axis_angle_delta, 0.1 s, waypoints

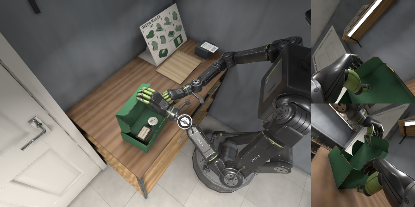R 543 158 930, 46 52 -71, 47 54 70, 40, tips 15 19 124, 22 75 125, 4 74 125, -12 75 122, -27 77 109. L 618 261 1102, 90 -10 -43, -43 6 -90, 62, tips 15 -8 124, 21 -90 122, 4 -82 125, -13 -81 122, -28 -84 111. Base. Camera 367 704 1770, 23 -53 -82, -92 -40 0

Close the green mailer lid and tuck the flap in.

right position: -0.2 -0.1 -1.6; rotation: -0.78 0.63 -0.01 2.1; gripper: 2.4; thumb: 0.0 0.0 0.0; index: -0.2 -2.5 -0.7; middle: 0.0 0.3 0.1; ring: 0.0 0.0 0.0; little: 0.0 0.0 0.0
left position: -0.5 0.5 1.1; rotation: 0.12 0.99 0.07 4.8; gripper: 7.1; thumb: 0.0 0.1 0.0; index: 0.0 -0.1 0.1; middle: 0.1 -1.3 -0.2; ring: 0.1 -0.6 0.0; little: 0.1 -0.2 0.0
base: 0.0 0.0 0.0
